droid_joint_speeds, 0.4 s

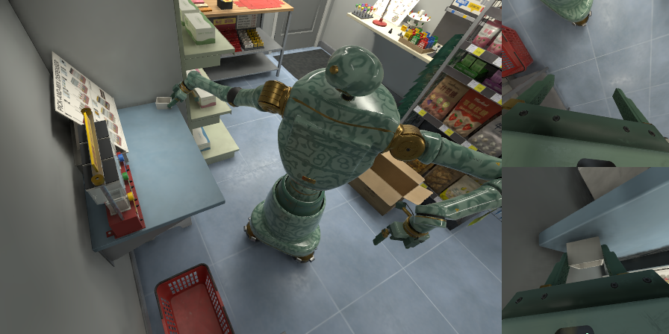R joints -29 39 101 42 86 -66 -36, -58 -866 794, 37 -61 -70, 86 52 0, 57. L joints 26 96 -38 142 101 -85 96, 295 357 865, 0 -1 -100, -34 94 -1, 110. Torso joints 268. Base. Camera 865 -56 1680, -61 -18 -77, -40 91 10

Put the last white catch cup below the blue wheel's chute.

[0.02, -0.28, -0.23, 0.85, -0.11, -0.17, 0.65, 0.57, 0.00, -0.01, 0.00, 0.00, 0.00, -0.01, 0.01, 0.00, 0.000, 0.000, 0.000, 0.000]
